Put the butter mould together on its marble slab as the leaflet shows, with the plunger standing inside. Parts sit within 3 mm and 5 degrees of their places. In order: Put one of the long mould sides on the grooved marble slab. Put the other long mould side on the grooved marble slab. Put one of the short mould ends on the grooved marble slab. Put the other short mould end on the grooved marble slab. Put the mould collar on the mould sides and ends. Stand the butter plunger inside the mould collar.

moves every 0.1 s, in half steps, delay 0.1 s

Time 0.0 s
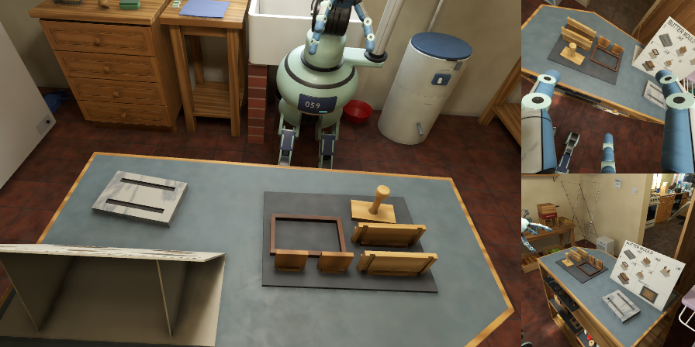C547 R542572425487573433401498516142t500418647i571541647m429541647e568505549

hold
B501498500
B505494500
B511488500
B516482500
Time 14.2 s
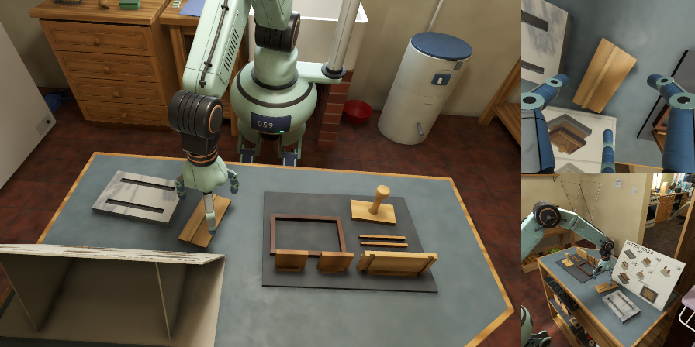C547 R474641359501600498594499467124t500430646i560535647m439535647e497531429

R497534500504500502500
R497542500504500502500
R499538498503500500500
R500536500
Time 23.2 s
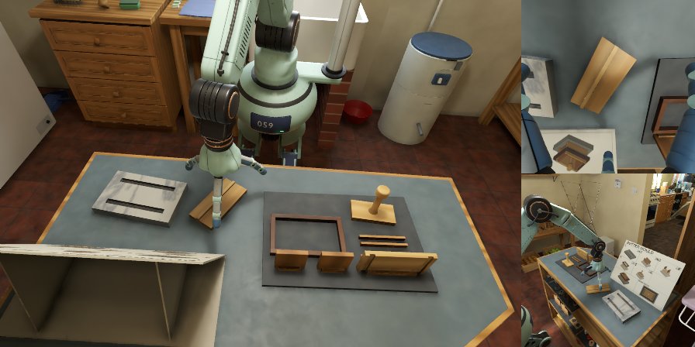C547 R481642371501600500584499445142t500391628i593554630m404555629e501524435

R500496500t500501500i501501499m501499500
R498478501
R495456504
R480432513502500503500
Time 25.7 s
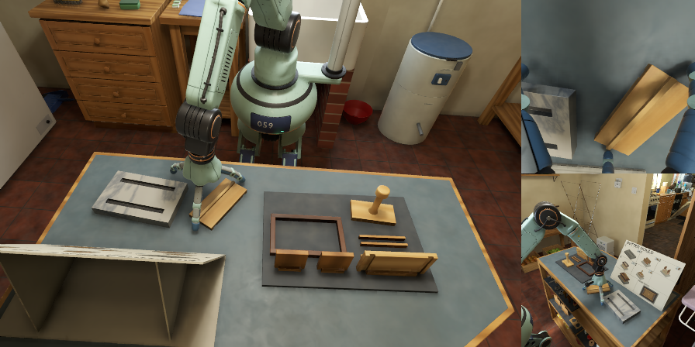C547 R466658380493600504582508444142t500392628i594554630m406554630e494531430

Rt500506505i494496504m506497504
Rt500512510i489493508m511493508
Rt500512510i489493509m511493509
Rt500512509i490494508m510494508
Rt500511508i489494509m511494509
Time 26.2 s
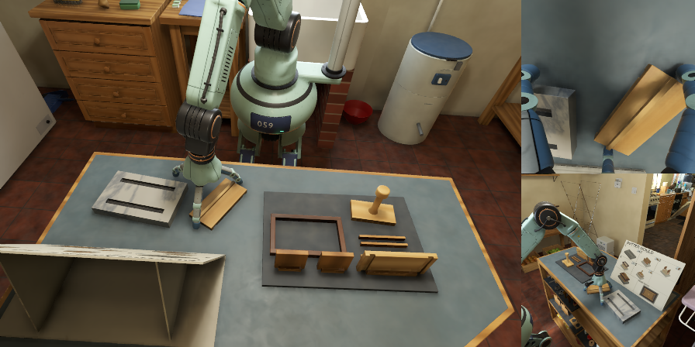C547 R466658380493600504582508444142t500403637i585549637m415549637e494530430

Rt500511507i499500500m502499501
Rt500499499i495498503m505498503
Rt500500499i489495505m511495505
Rt500504501i482490509m518490509
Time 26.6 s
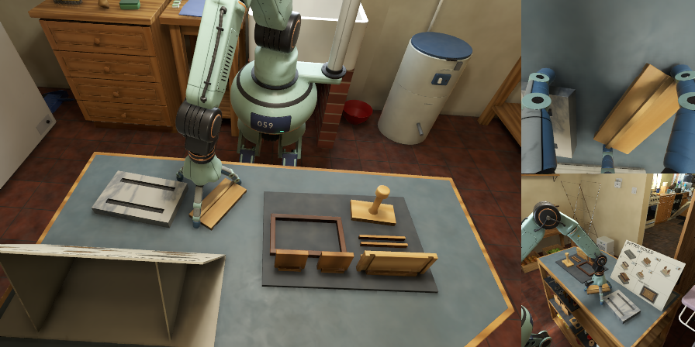C547 R466658380494600504582508444142t500411643i584548638m416548638e494530430

Rt500511504i477488510m523488510
hold
Ri479491509m522491509
Rt500502500
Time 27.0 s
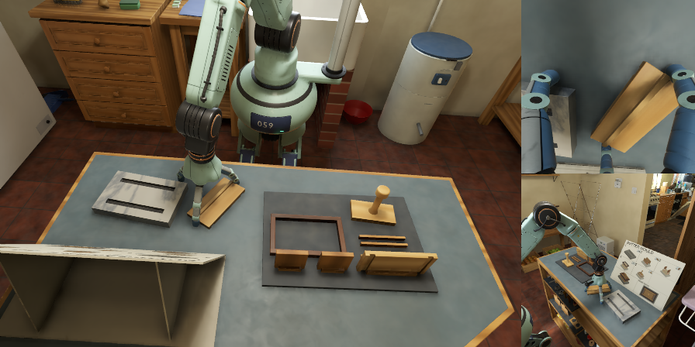C547 R467658380494600504582507444142t500421646i581542640m418542640e494530430

Rt500501500i479493508
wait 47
R498502501503498500500
R498498501
R498492501
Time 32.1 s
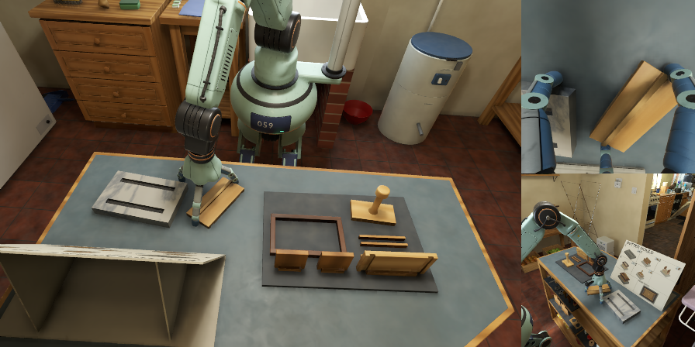C547 R466658380494600504583508445142t500422646i581540641m418541641e494530430

R500484503
R500476500
R500472500
R500468500
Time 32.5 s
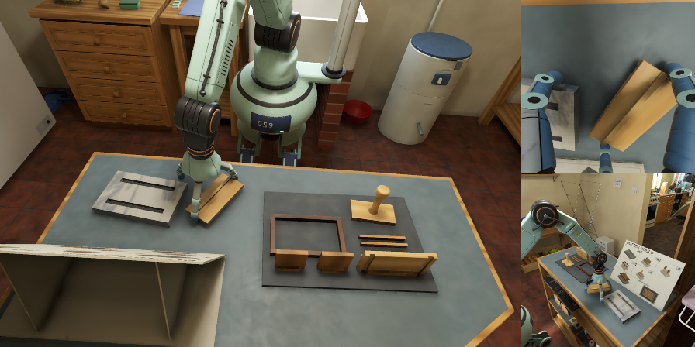C547 R466652380494600505583508445142t500422646i581539641m419539641e495528432

R500464500
R500460500
R500458500
R500464500
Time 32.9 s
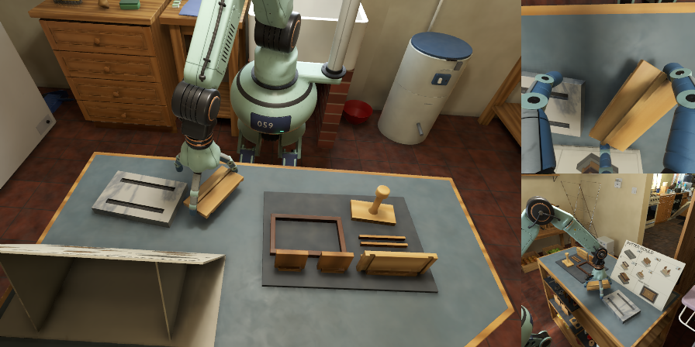C547 R466645380494600505583508445142t500422646i581539641m419539641e497524437

R500474500
R499486498
hold
hold
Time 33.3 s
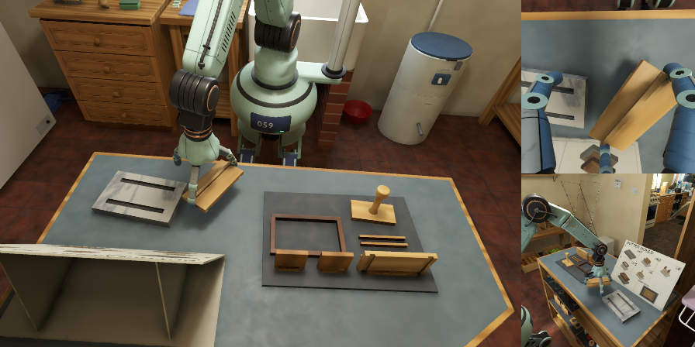C547 R466641380494600505583508445142t500422646i581539641m419539641e497523438

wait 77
R502500503502502499500
R510500510504510495500
R518500521506522488500
R529502536511536482500
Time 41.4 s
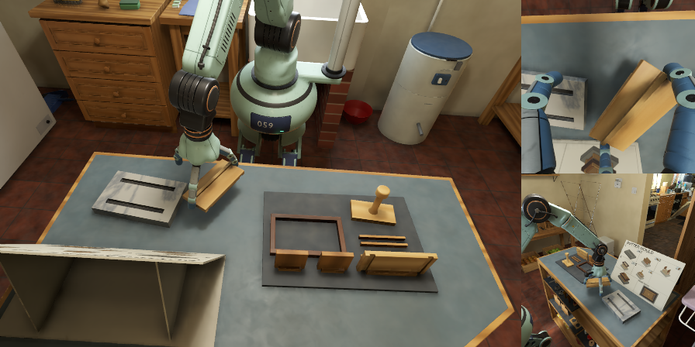C547 R468641382498600508579506438142t500422646i581539641m419539641e497523438

R538504547516546475500
R540502547521550474500
R542500546521550474500
R544498542522550473500
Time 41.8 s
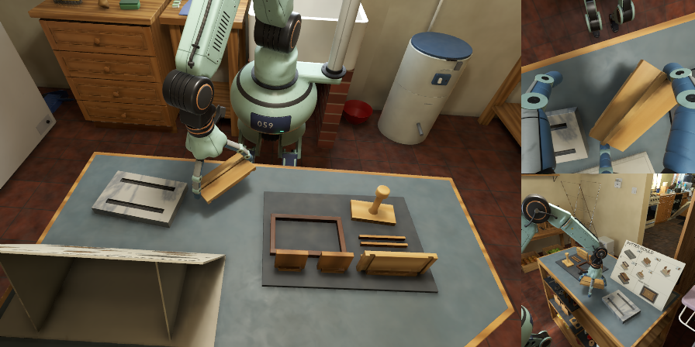C547 R476642391517597517557504418142t500422646i581539641m419539641e495523439

R545494536522550473500
R544492529524548475500
R545490526524548475500
R544486522524548475500
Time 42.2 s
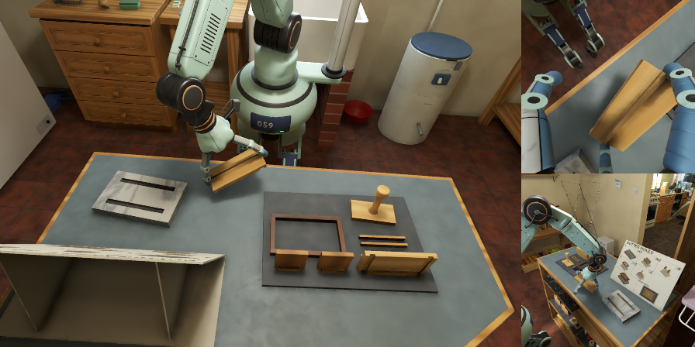C547 R487640399542588521525512404142t500422646i581539641m419539641e492524439

R542484519525546474500
R540484513525546474500
R538484507524546475500
R534484502524544475500
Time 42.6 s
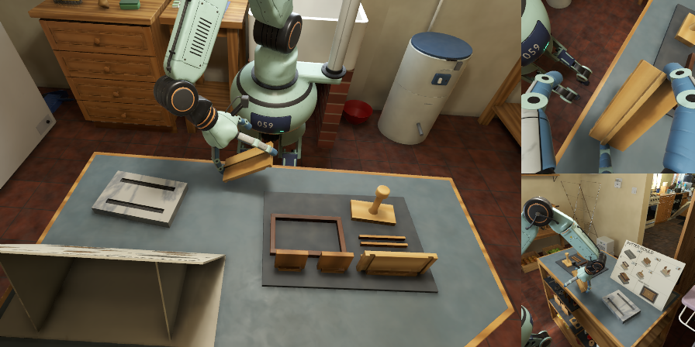C547 R498636402566573516491530405142t500422646i581539641m419539641e489525439

R532484499524542472500
R528484497524540472500
R522484493524540475500
R519484488521538474500
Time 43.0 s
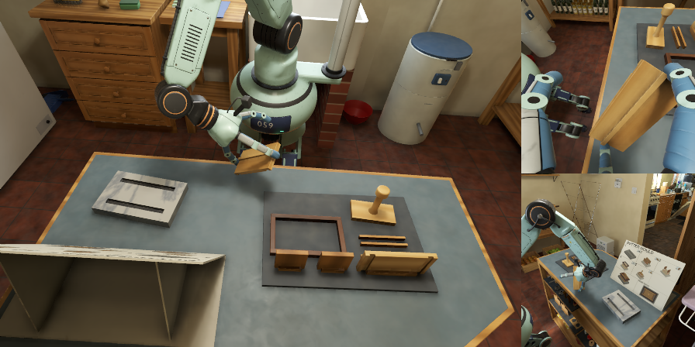C547 R504633401581558507473548416142t500422646i581539641m419539641e485527438

R515486486521536474500
R511488484521536474500
R508490484520534473500
R504490482520534473500
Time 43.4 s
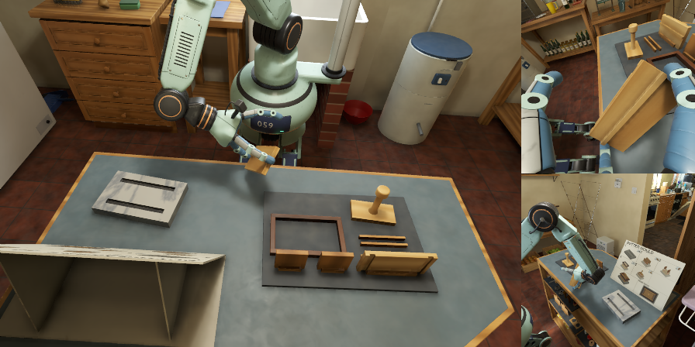C547 R507629398590542491463566434142t500422646i581539641m419539641e481530437

R500492480520534473500
R496494481518532474500
R490496480516532475500
R486498478515530476500
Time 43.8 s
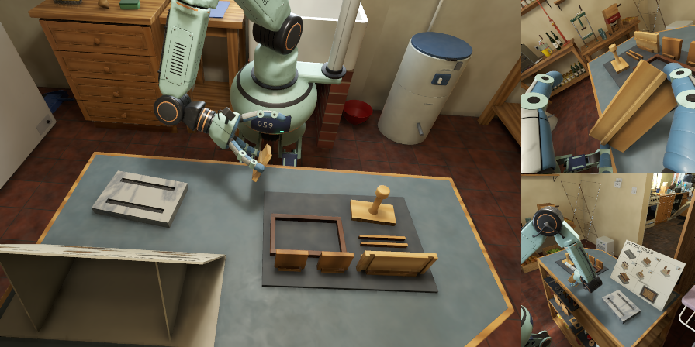C547 R507627393593526473464581454142t500422646i581539641m419539641e477533435

R484500479514530475500
R482500479515530474500
R480500480515528474500
R478502481512526473500
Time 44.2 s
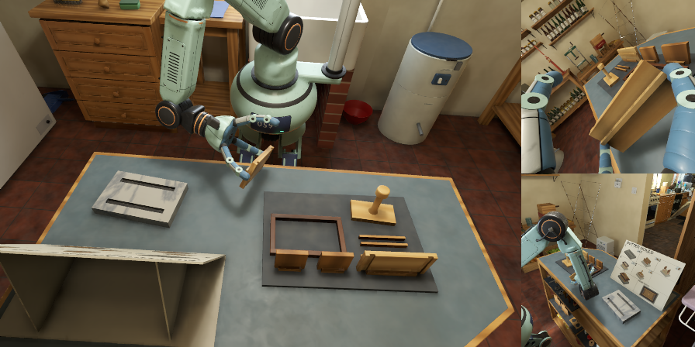C547 R502627387588511453474593474142t500422646i581539641m419539641e472538434

R474504482511526474500
R469508486510526477500
R468508487510526480500
R468508487509526478500
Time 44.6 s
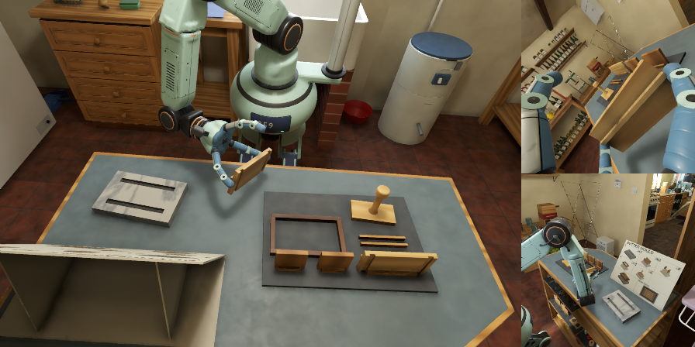C547 R497628384580502440486598484142t500422646i581539641m419539641e468543433

R466510485506524475500
R468520487505522474500
R469532488504520475500
R480538493502512483500
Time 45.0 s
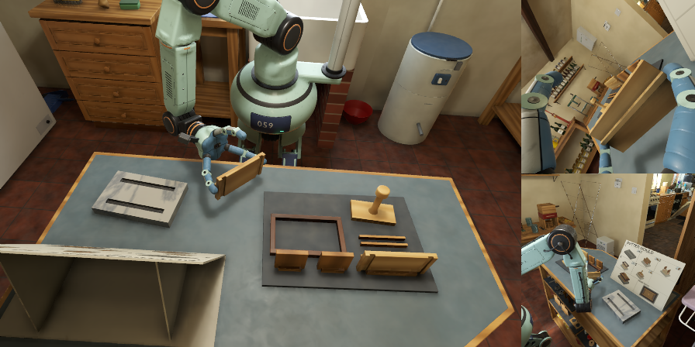C547 R489631380568491427502599490142t500422646i581539641m419539641e462552430

R491538494501506492500
R499524498
hold
R500500500500500500500
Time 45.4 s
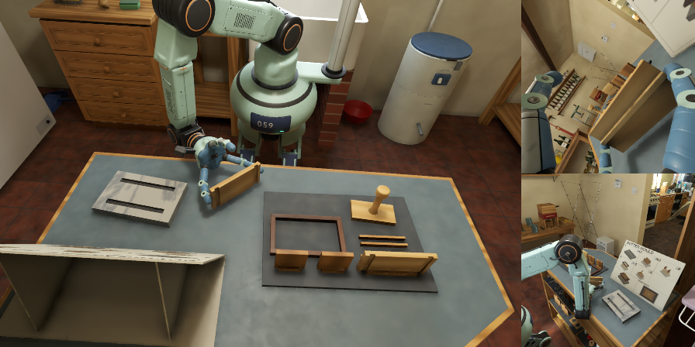C547 R487637379564488424507599490142t500422646i581539641m419539641e460558428

hold
hold
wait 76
R498510501499500498500
R498520501
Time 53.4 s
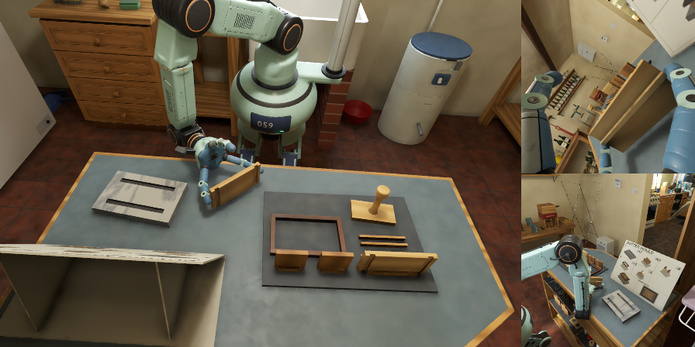C547 R487638380564487424508599490142t500422646i581539641m419539641e460559428

R498522501
R500516500
R500512500
R500508500
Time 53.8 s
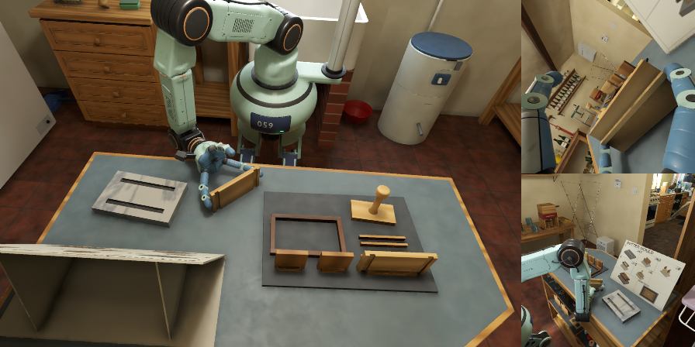C547 R487641380564487424508599490142t500422646i581539641m419539641e458563427

R500506500
Ri480495507m520495507
Rt500492497i488500505m512500505
Rt500479489i503509497m497510497
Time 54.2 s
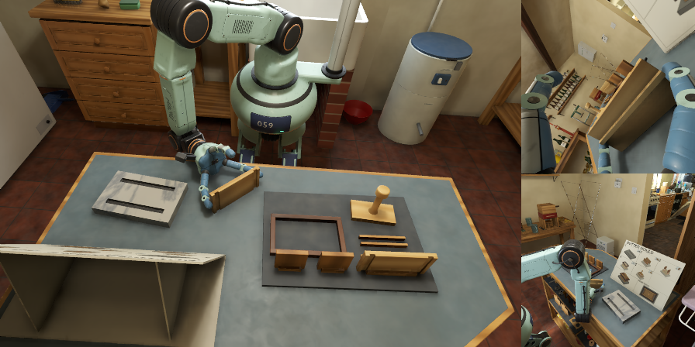C547 R487642380564487424508599490142t500420645i581537641m419536642e458564427

Rt500473483i513516489m487516489
Rt500478485i514516487m486516487
Ri512512488m488512488
Ri505505495m495505495
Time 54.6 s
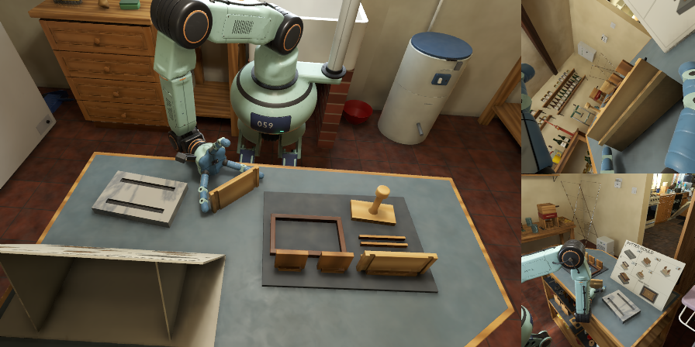C547 R487642380564487424508599490142t500393629i594553631m406553631e458564427

hold
R500498500i501501499m501500500
R500478500
R500456500m501500500
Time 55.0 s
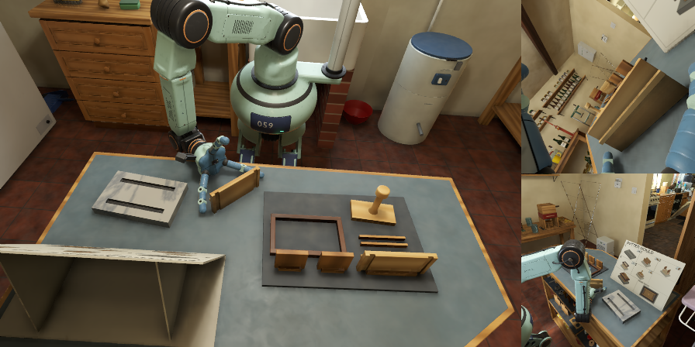C547 R487640380564487424508599490142t500392628i595555629m406554630e459562427

R500434500
R504420502500498503500t500506506i494497504m506497504
R519428506498492511500t500512510i488493508m511493508
R532448509498484521500t500512510i489494509m511493509
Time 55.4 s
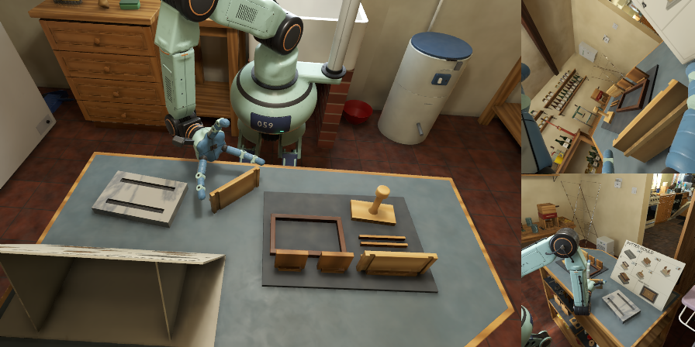C547 R488625380566489426504599490142t500397632i590552633m412551634e465547432

R543470510496476528500t500514510i489494508m510494508
R547486512492470529500t500512508i489494508m511494508
R548494514489468528500t500511507i488493508m512493507
R545498514489468528500t500509505i490494506m511494505
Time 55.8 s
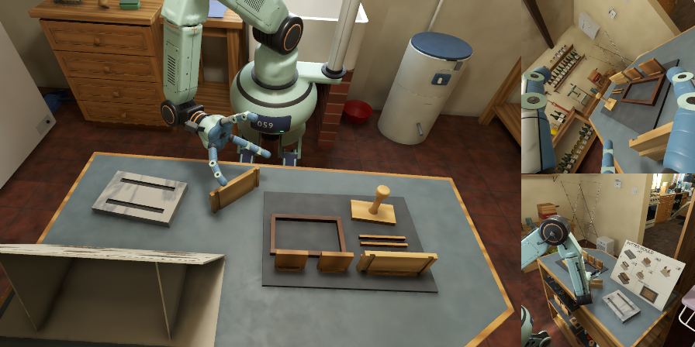C547 R500621384582503443484597482142t500414644i575543644m426543644e472538435

R543500518487466530500t500508503i491495504m510494503
R540500520485466534500t500507502i492495502m510494502
R534502522485464534500t500506501i488493501m512493501
R530504523484464532500t500505500i489493500m511494500
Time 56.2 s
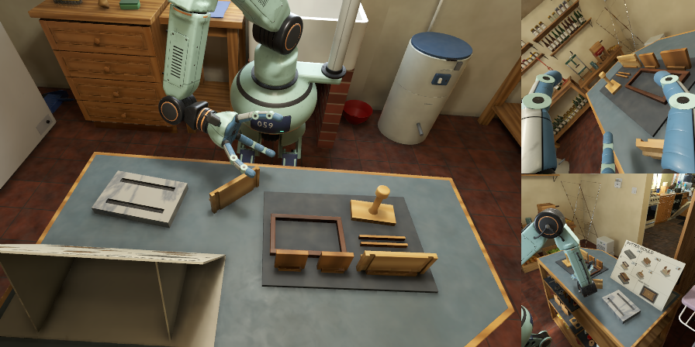C547 R508622388591517461469590468135t500422647i565538647m437536647e478532436

R526504521481462532500t500506500i490494500m510494500
R521506522478460534500t500509500i490494500m510494500
R514510522478460537500t500509500i489494500m511494500
R507510522476460535500t500509500i490494500m510494500
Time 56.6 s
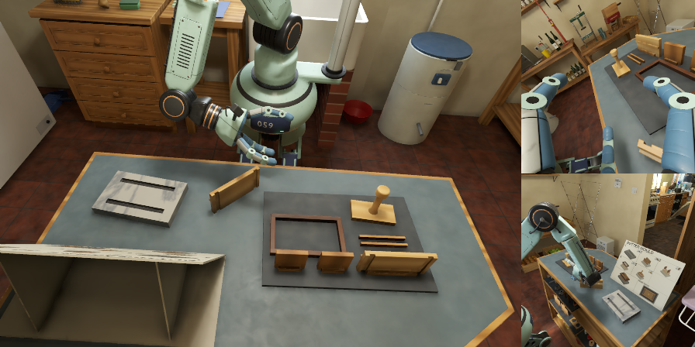C547 R512624393592536483461574445108t500432647i552530647m450529647e485527438

R502510519475456536500t500509500i490494500m510494500
R496512515475454536500t500509500i490494500m510494500
R490512510472454536500t500509500i490494500m510494500
R484512505469452536500t500510500i490494500m510494500
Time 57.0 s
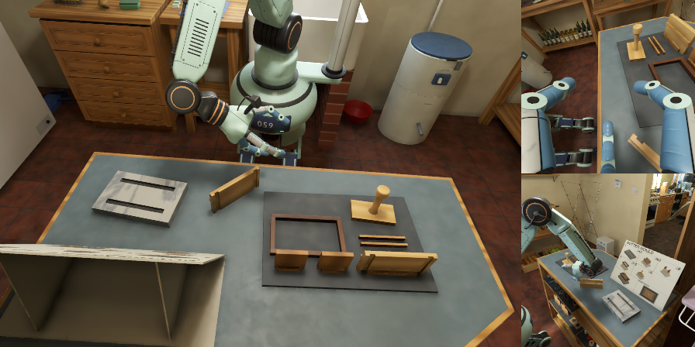C547 R511627397581559503466550420083t500442647i541523647m461522647e491522441

R476510501469448536500t500510500i490494500m510494500
R471508494469448538500t500510500i489494500m511494500
R468506487468448537500t500511500i489494500m509495500
R466502478468446537500t500512500i495498500m505498500
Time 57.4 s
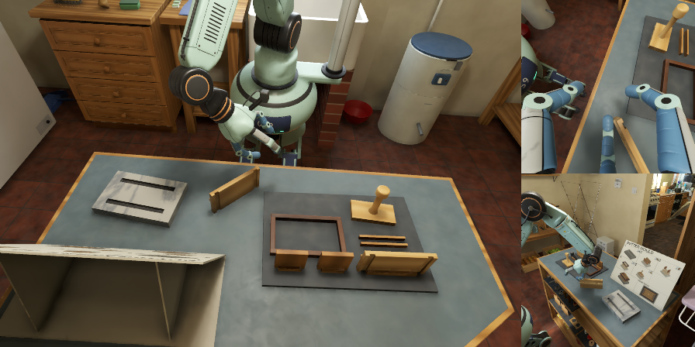C547 R504630396558580513492522403057t500455647i529516647m473516647e497519444

R463498470468444537500t500512500i495498500m503498500
R461492464466444538500t500513500i498499500
R462486456466444538500t500503499i496497499m504497499
R462482449466442538500t500506498i490494497m509495497
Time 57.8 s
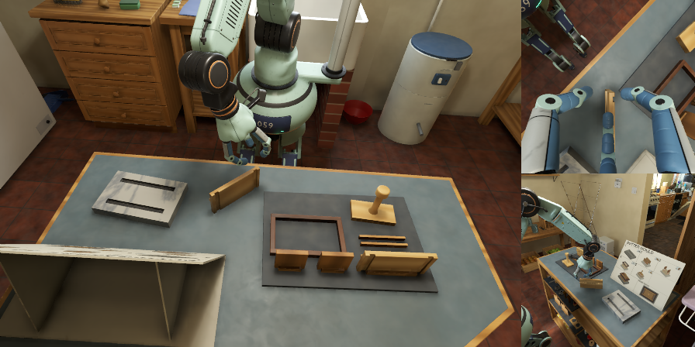C547 R495629389528595509530500405042t500469647i524514647m476514647e502516447

R466492448469444536500t500504499i497498499m503498499
R471506452474450532500t500509498i493496497m507496497
R482522469484470522500t500502501i505503502m495503502
R492534486493488510500
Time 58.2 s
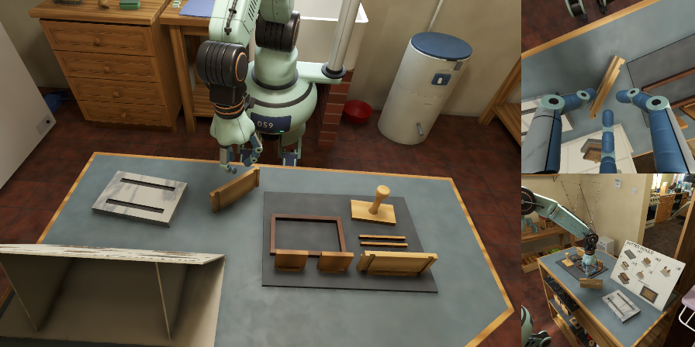C547 R488629379505600497562495422029t500475645i518511644m482510644e505515447

R496526498498496504500
R498510501
Rm499501500
hold
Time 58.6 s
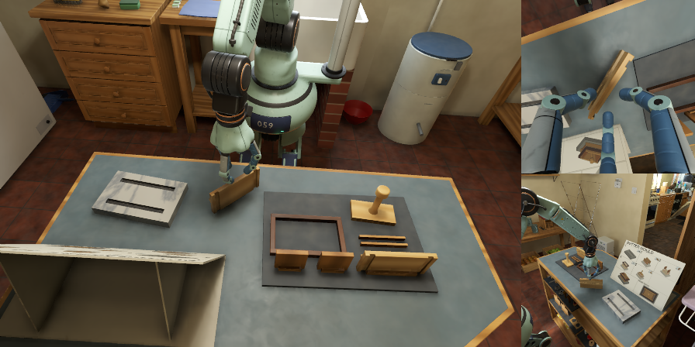C547 R488633378503600497563495423039t500472647i524514647m476514647e505516446

R502502499
R502512496
R504524495497500500500
R504534495
R502536499
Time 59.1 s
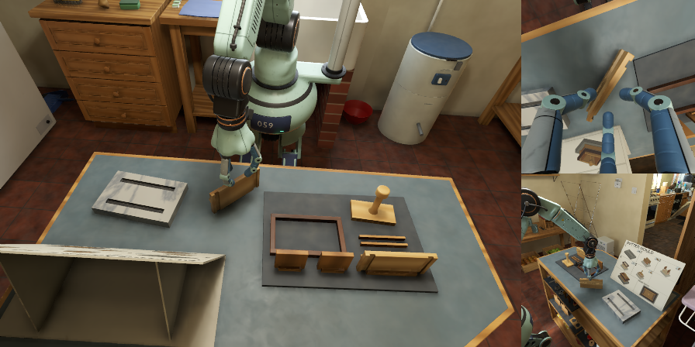C547 R488636377504600496563494423039t500472647i524514647m476514647e504518443

R500532500
R500526500t500505500i495497500m504497500
R501514502
Rt500505500m504497500
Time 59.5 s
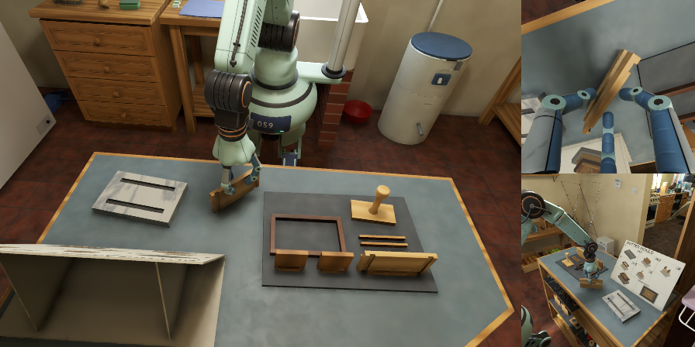C547 R488643377504600496563494423036t500474647i522513647m477513647e504520440

R500500500t500505500i495497500m505498500
Rt500505500i495497500m505498500
Rt500505500i495497500m505498500
Rt500505500i495497500m505497500
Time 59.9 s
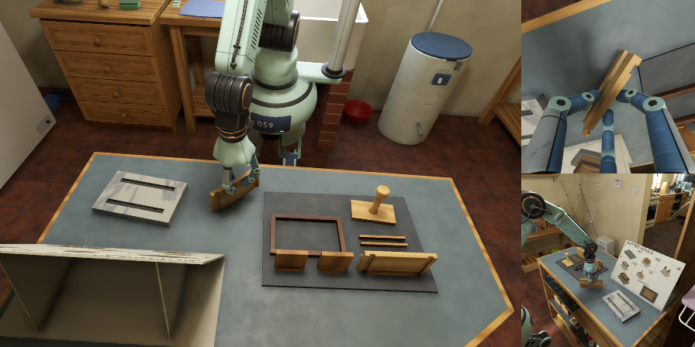C547 R488643377504600495563494423023t500481647i517510647m483510647e504520440

Rt500505500i495497500m505497500
Rt500501500i499499500m505497500
Rt500500499m505496499
Rm506496499
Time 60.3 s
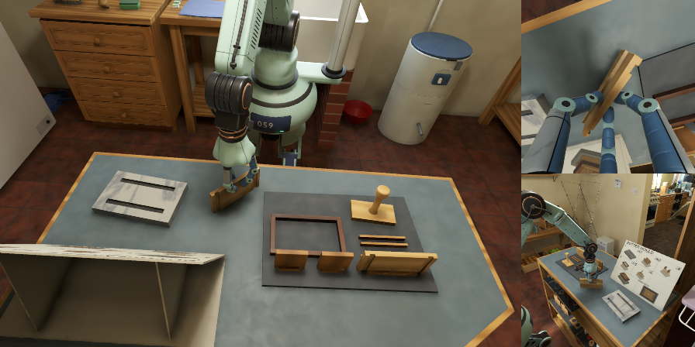C547 R488643377504600495563494423016t500483648i513508648m487508647e504520441

Rm506496499
Ri500500499m505496499
Rm505496499
Ri499499499
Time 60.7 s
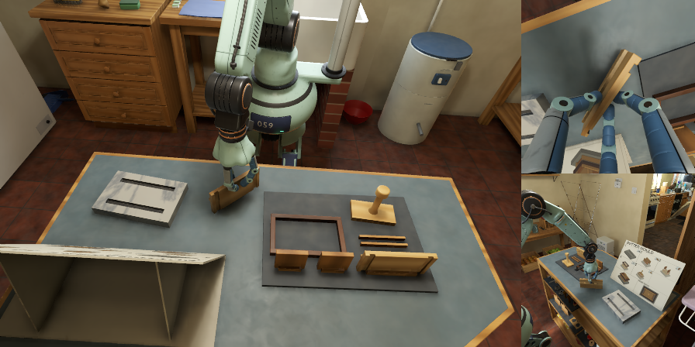C547 R488643377504600495563494423014t500481647i513508647m492506647e504520440

Rt500506498i493496497m507494496
Rt500511495i487492493m512491491
Rt500515493i484491491m516489488
R500496500i488492493m513489490
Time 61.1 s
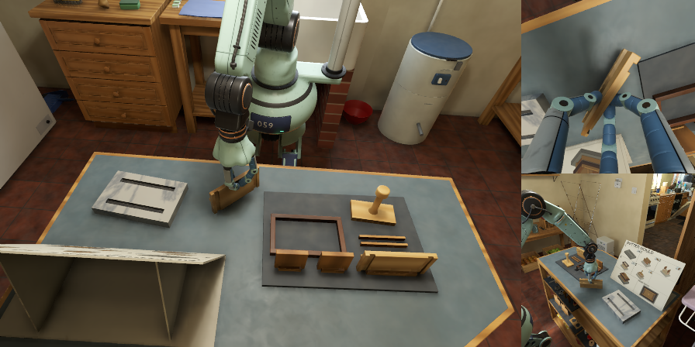C547 R488643377504600495563494423007t500482647i508505644m496505646e504520440

R500478500i488493493
R497454500
R480432503
R460418503
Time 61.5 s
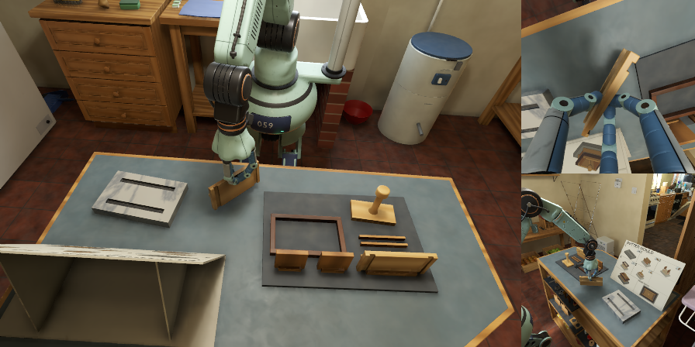C547 R487634378504600495563494423006t500482647i507505644m496505646e504516445

R442412503
R432416506500502500500
R418428507501514502500
R405444506501530502500
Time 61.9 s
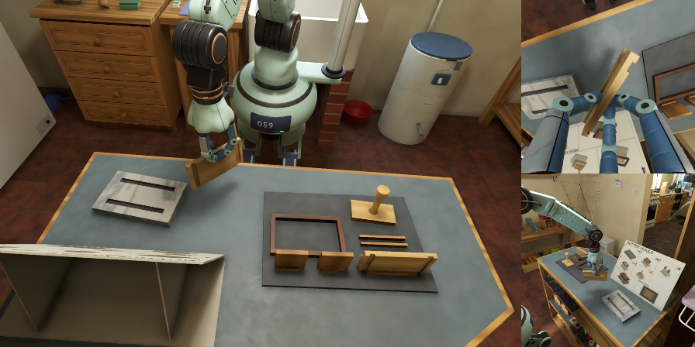C547 R470615379503600495558494419006t500482647i507505644m496505646e502513452

R393468508502550503500t500515493m511489491
R384490509502566503500
R382502509501572504500
R382510509501572504500
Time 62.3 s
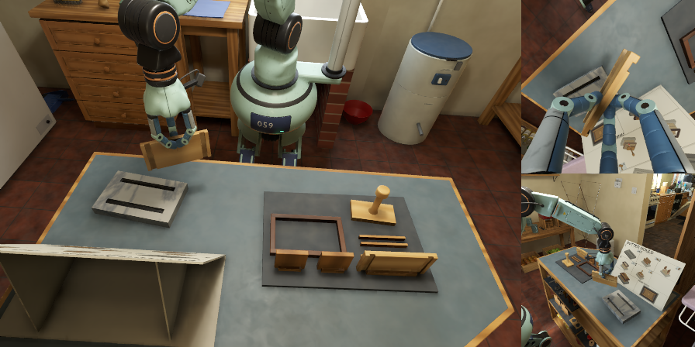C547 R448613381500600495520495402006t500482647i507505644m496505646e494516450

R399532508498564504500
R422554506498550504500
R451568504500532503500
R474574502500518503500
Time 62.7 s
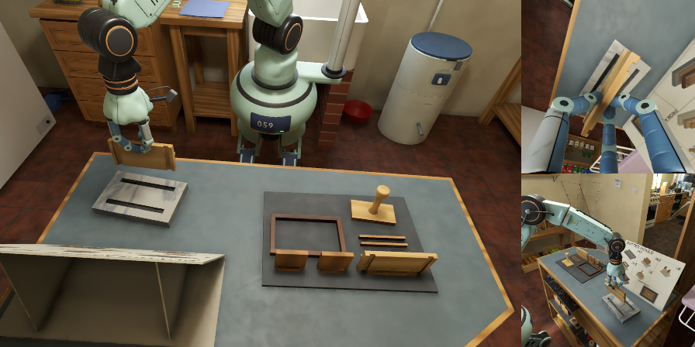C547 R430623382497600496482495402006t500482647i507505644m496505646e484522444

R490564500
R498548501
R501526502
Rm510489492
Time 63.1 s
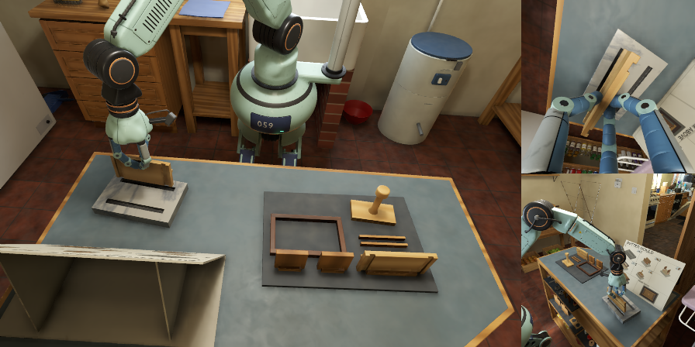C547 R429633382496600496480495402006t500482647i507505644m496505646e482526441

hold
hold
R496508498510504500500
R494514495519506498500
R495516494515504496500
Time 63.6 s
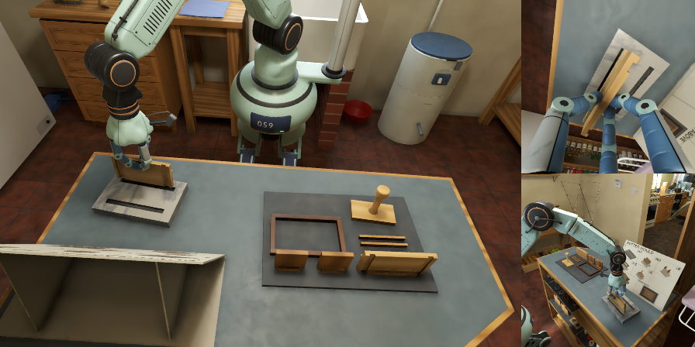C547 R428634383496600500478499402006t500482647i507505644m495505646e480529438

R500514497
R501510502
R501506502
R504504499
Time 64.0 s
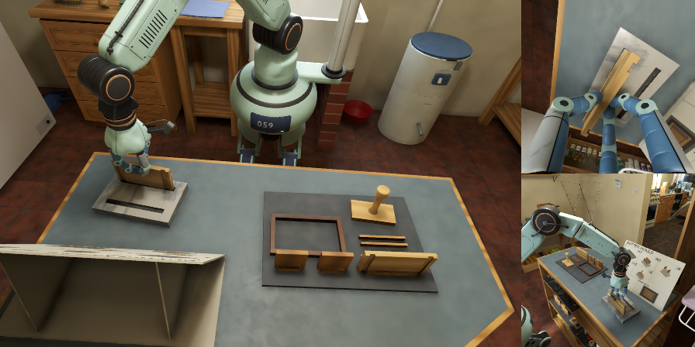C547 R428637382497600505477504403006t500482647i507505644m495505646e479531437

R506502498
R503502498499500498500
R498506501499500496500m509488493
R496508501499500496500
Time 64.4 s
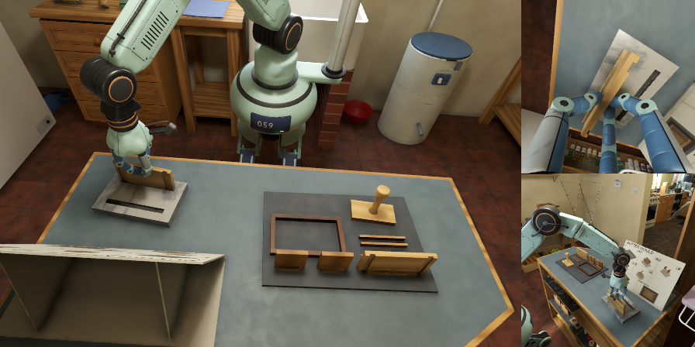C547 R429638382499600505477504403006t500482647i507505644m495505646e479531436

R496508501499500496500
R498506501
hold
hold
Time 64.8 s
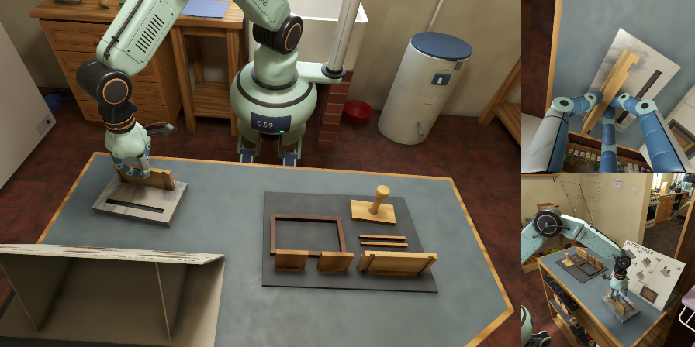C547 R428639382500600504477504403006t500482647i507505644m495505646e478532436

R500502500t500508497i494496497m505494497
Rt500499500i499500500m501500500
Rt500498500i502501500m498501500
Rt500496500i504502500m496502500
Rt500491499i510505500m486507499
Rt500490499i511506501m483508500
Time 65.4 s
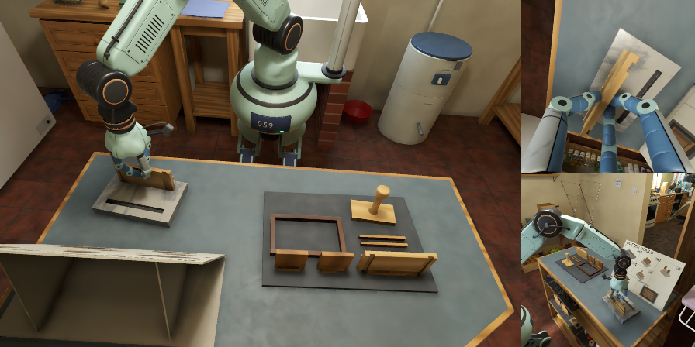C547 R428639382501600504477504403012t500479647i509507644m493507646e477533436

Rt500496500i510505502m487506501
Rt500502500m493502501
R500488500
R502468499500498500500i502501501
